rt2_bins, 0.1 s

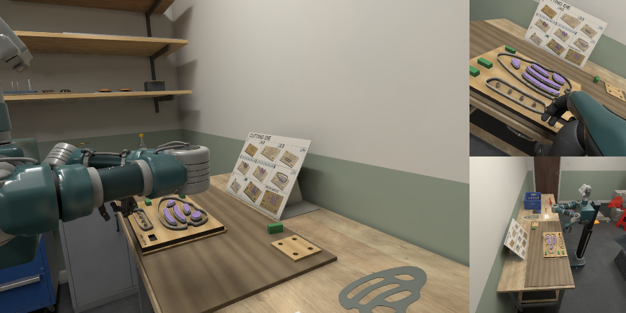R 260 199 111, 1 27 -96, 100 3 2, 33, tips 15 23 125, 24 71 125, 6 71 125, -10 40 66, -22 39 60. Base. Camera 205 -665 416, 46 87 -19, 88 -47 -5

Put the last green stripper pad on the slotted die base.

0 128 128 125 128 128 128 169 128 128 128 128 128 128 128 128 128 128 128 128 128 128 128 128 128 128
